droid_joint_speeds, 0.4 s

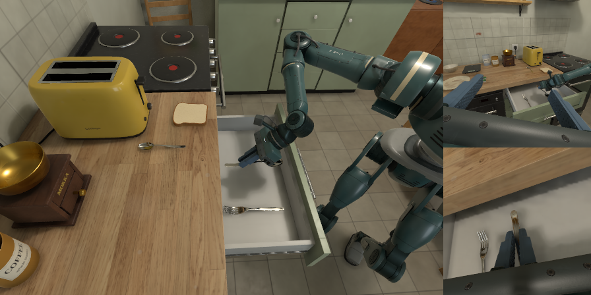R joints 56 91 -71 129 -146 72 100, 421 -460 99, 56 -44 -71, -70 -70 -13, 9. L joints 58 23 -3 135 -100 83 2, 362 76 447, 44 -89 -9, -88 -40 -25, 110. Torso joints 301. Camera 791 -237 697, -48 -41 -78, -67 74 2

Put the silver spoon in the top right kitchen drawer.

[-0.17, -0.23, -0.37, -0.29, -0.49, -0.24, 0.36, 1.00, -0.01, 0.00, 0.00, 0.00, 0.00, 0.00, 0.00, 0.00, 0.002]
